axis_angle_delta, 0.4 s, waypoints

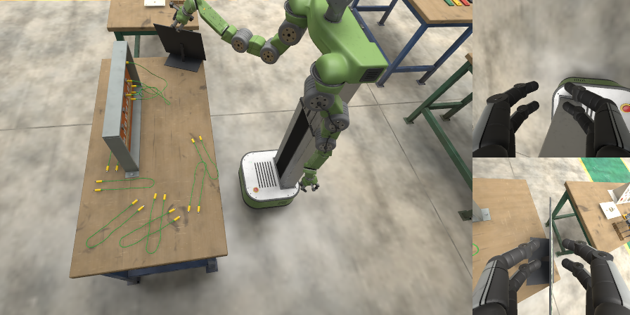R 629 -617 1165, 45 -45 -77, -32 -89 33, 34, tips 18 -25 146, 18 25 147, -18 25 147, -18 -26 146. L -147 274 571, -27 11 -96, 96 1 -27, 40, tips 18 28 147, 18 -28 147, -18 -28 147, -18 28 147. Base. Camera 560 842 2112, -14 -48 -87, -99 15 8

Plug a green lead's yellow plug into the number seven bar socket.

right position: -1.4 13.8 -2.3; rotation: 0.60 -0.37 0.71 5.0; gripper: 3.4; thumb: 0.0 0.0 0.0; index: 0.0 0.1 0.0; middle: 0.0 -0.1 0.0; ring: 0.0 0.0 0.0
left position: 0.0 0.0 0.0; gripper: 4.0; thumb: 0.0 0.0 0.0; index: 0.0 0.0 0.0; middle: 0.0 0.0 0.0; ring: 0.0 0.0 0.0
base: 0.0 0.0 0.0
